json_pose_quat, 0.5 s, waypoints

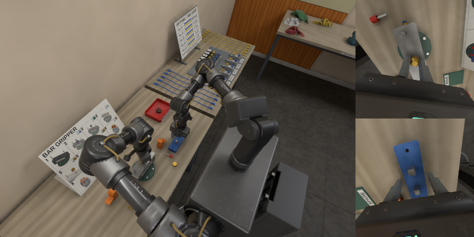R 382 -286 836, 0 0 -100, -100 -3 0, 68. L 448 -14 910, 0 0 -100, 88 -47 0, 23. Base. Camera 103 384 1886, 27 -59 -76, -86 -50 9
{"right": {"position": [0.382, -0.286, 0.836], "rotation": [0.000, 0.718, -0.696, 0.000], "gripper": 0.068}, "left": {"position": [0.448, -0.014, 0.910], "rotation": [0.002, 0.858, 0.514, 0.000], "gripper": 0.023}, "base": [0.000, 0.000, 0.000]}

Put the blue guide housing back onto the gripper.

{"right": {"position": [0.382, -0.286, 0.817], "rotation": [0.000, 0.719, -0.695, 0.000]}, "left": {"position": [0.448, -0.014, 0.909], "gripper": 0.013}}
